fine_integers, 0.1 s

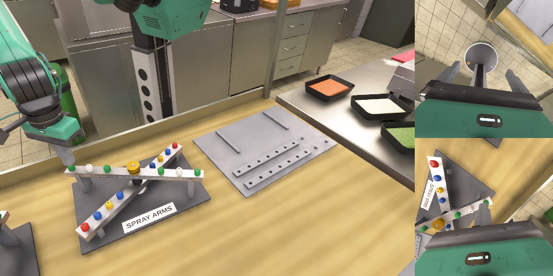R 317 -738 124, 0 1 -100, -96 -30 0, 0. L 372 23 352, 0 0 -100, 0 -100 0, 110. Base. Camera 823 -899 549, -42 64 -65, 83 56 1
31750,-73809,12373,-25243,18612,41,0,37185,2318,35224,31406,5,76,11000,0,0,0

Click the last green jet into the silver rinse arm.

33727,-72259,15827,-25250,18616,-2,29,37044,2608,35290,31395,2,86,11000,6,-11,-3
